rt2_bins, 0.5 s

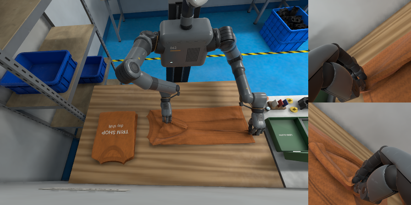R 427 -100 48, 32 0 -95, 95 1 32, 0, tips 16 44 121, 24 55 124, 6 57 124, -13 50 121. L 503 425 31, 31 -1 -95, -95 -1 -31, 0, tips 17 -45 120, 24 -58 125, 6 -57 124, -13 -51 121. Base. Camera 782 -119 957, -48 -8 -87, -2 100 -8

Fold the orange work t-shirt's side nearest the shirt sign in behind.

0 127 128 122 128 140 128 255 128 128 128 128 128 128 128 128 128 128 128 128 128 127 127 127 138 128 255 128 128 128 128 128 128 128 128 128 128 128 128 128 128 128
